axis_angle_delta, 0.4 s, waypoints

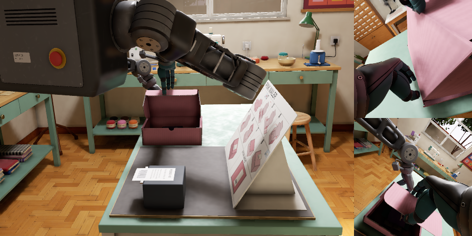R 512 -63 1041, 5 2 -100, 94 33 5, 60, tips 15 10 124, 21 85 125, 4 85 126, -12 85 122. L 614 12 893, -14 12 -98, -43 89 17, 30, tips 15 -24 125, 21 -69 125, 4 -69 125, -12 -70 122. Base. Camera -751 -615 1362, 88 35 -31, 36 -93 -3

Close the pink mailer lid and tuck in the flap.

right position: -1.1 -0.3 -3.7; rotation: 0.31 -0.90 -0.29 8.7; gripper: 6.0; thumb: 0.0 0.0 0.0; index: 0.0 0.0 0.0; middle: 0.0 0.0 0.0; ring: 0.0 0.0 0.0
left position: -0.3 -0.6 -0.1; rotation: 0.00 0.00 -1.00 2.5; gripper: 3.0; thumb: 0.0 0.0 -0.1; index: 0.0 0.0 0.0; middle: 0.0 -0.1 0.0; ring: 0.0 0.0 0.0
base: 0.0 0.0 0.0
